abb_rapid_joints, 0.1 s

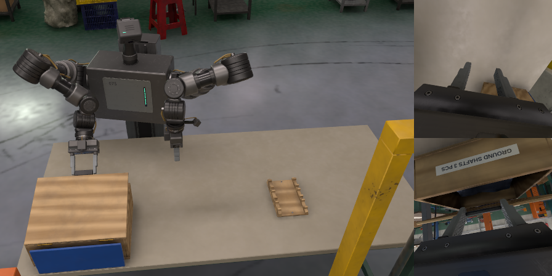R joints 128 4 -124 135 -64 -41 27, 523 -74 186, 77 18 -61, -23 97 0, 70. L joints 138 39 -119 130 -70 30 100, 406 268 221, 1 0 -100, 97 23 1, 49. Torso joints 642. Base. Camera 1569 519 1259, -77 -9 -63, -12 99 1
T_ROB_R: MoveAbsJ [128.0,3.6,-124.0,135.2,-64.1,-40.5,26.9], vmax, fine, tool0;
T_ROB_R: g_MoveTo 70.0;
T_ROB_L: MoveAbsJ [138.5,39.0,-118.8,129.9,-69.7,30.1,100.2], vmax, fine, tool0;
T_ROB_L: g_MoveTo 49.1;
Set_torso [642.3];
Set_base [0.0,0.0,0.0];

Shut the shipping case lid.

T_ROB_R: MoveAbsJ [125.2,3.2,-125.4,135.5,-64.4,-42.9,27.6], vmax, fine, tool0;
T_ROB_R: g_MoveTo 63.8;
T_ROB_L: MoveAbsJ [138.4,38.7,-118.7,129.8,-69.7,30.2,100.3], vmax, fine, tool0;
